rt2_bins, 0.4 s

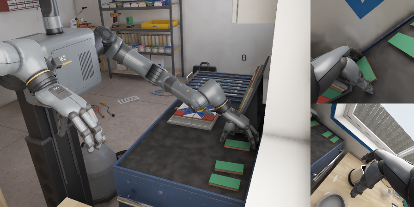R 418 -332 272, 0 0 -100, 100 0 0, 96, tips 17 -13 122, 29 106 123, 6 107 125, -18 107 121. L 704 156 17, 1 1 -100, -100 -7 -1, 96, tips 16 12 122, 29 -104 124, 6 -105 124, -13 -40 66. Base. Camera 844 -728 597, -43 80 -42, 89 45 -7

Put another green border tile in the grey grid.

0 128 128 128 128 128 128 0 128 128 128 128 128 128 128 128 128 128 128 128 128 128 128 128 128 128 59 128 123 128 128 130 129 128 133 128 128 128 128 128 128 128
